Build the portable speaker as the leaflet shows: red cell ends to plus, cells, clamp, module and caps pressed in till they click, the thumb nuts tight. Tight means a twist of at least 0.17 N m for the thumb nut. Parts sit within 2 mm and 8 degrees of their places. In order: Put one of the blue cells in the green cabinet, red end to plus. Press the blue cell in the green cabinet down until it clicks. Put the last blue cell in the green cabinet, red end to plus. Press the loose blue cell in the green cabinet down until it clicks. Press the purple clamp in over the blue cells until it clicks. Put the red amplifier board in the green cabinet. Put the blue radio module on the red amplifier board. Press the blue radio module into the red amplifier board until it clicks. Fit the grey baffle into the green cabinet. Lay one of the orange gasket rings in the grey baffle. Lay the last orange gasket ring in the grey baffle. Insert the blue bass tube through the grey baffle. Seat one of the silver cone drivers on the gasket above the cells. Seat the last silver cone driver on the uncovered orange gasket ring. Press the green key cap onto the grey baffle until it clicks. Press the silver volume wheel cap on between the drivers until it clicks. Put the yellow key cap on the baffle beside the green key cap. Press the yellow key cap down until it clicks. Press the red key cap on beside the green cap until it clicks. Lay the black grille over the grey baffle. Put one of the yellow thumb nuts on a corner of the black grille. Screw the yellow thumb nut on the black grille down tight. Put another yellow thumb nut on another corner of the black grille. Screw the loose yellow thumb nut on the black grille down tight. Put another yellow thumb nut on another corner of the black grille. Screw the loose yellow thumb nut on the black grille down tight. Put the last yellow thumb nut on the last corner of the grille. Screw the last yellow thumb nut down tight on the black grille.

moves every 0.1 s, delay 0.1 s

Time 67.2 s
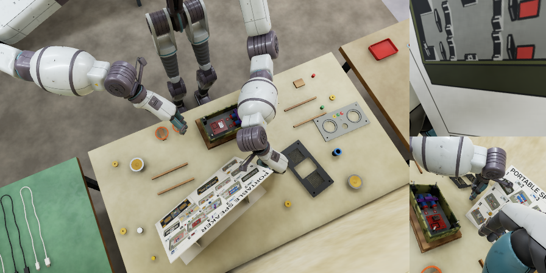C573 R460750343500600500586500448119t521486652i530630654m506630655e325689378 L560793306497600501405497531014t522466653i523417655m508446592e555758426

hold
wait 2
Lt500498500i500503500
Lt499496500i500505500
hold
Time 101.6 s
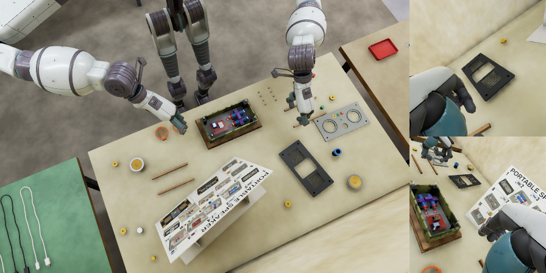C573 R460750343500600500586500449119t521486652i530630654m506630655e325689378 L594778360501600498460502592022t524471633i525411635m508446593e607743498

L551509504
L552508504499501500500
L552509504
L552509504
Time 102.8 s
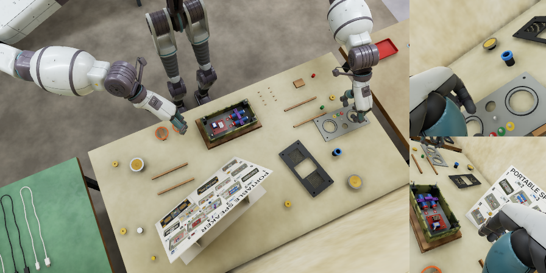C573 R460750343500600500586500448119t521486652i530630654m506630655e325689378 L650787366502600497461504592021t524471633i525413635m508446593e617729505

hold
hold
L493502497
L486505494
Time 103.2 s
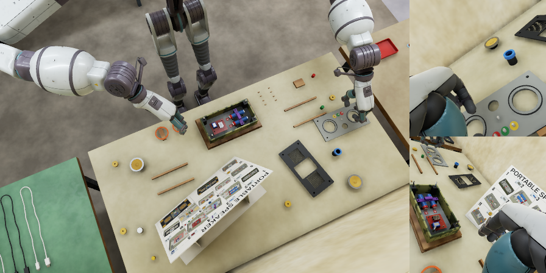C573 R460750343500600500586500449119t521486652i530630654m506630655e325689378 L650787366502600497461504592021t524471633i525413635m508446593e617730504

L483509493
L485511493499500500500
L490516495
L496518498
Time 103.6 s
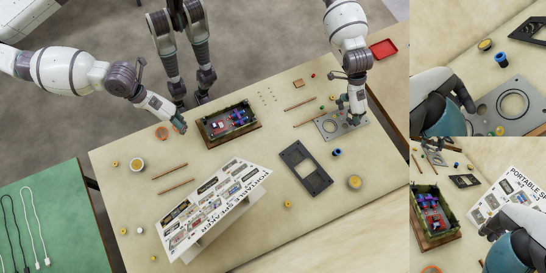C573 R460750343500600500586500448119t521486652i530630654m506630655e325689378 L643792363502600496461505592021t524471633i525413635m508446593e614734502

L499513500
L499507500
hold
hold
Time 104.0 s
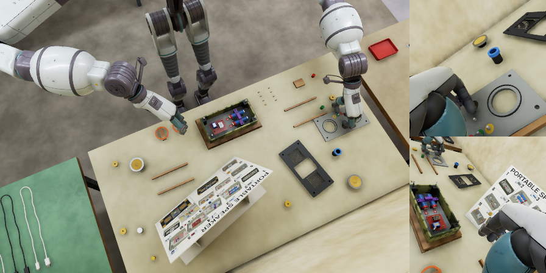C573 R460750343500600500586500449119t521486652i530630654m506630655e325689378 L643796363502600496461505592021t524471633i525413635m508446593e613736502

hold
Lt500497500i500504500
Lt500495500i500505500
Li500505500
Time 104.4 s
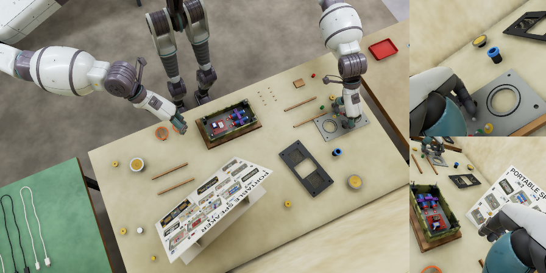C573 R460750343500600500586500448119t521486652i530630654m506630655e325689378 L642796363502600496461505592019t524470633i525415635m508446593e613736502

Li501505500
Li501505500
Lt500504500i501505500
Lt500502500i500501500
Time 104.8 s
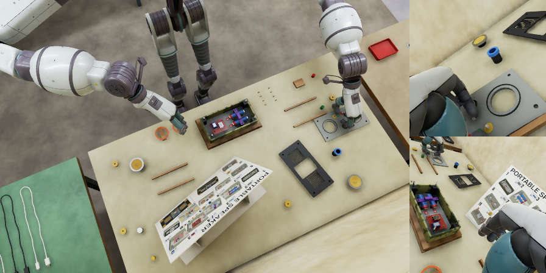C573 R460750343500600500586500448119t521486652i530630654m506630655e325689378 L642796363502600496461505592013t524467633i526421636m508446593e613736502

Lt500498499i500503498m500500498
Lm500500496
Lt500496499i500503499
Lm500500496
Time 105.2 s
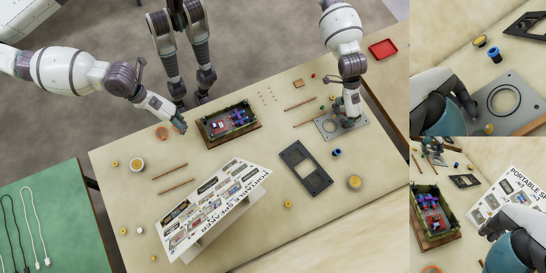C573 R460750343500600500586500449119t521486652i530630654m506630655e325689378 L642796363502600496461505592012t524466633i526422635m508446589e613736502

Li501504499m500500496
Lt501496499i501505498m500500496
L501497500i501506498m500500496
L500491500t500495498m500500497
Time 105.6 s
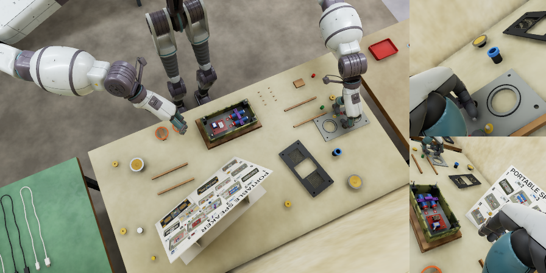C573 R460750343500600500586500449119t521486652i530630654m506630655e325689378 L642796363502600496461505592012t524466633i526421635m508446585e613736502

L500479499t500494498i501508497m500500497
L499466499m500499497
L490461500t500493497i501509496m500499497
L475462501
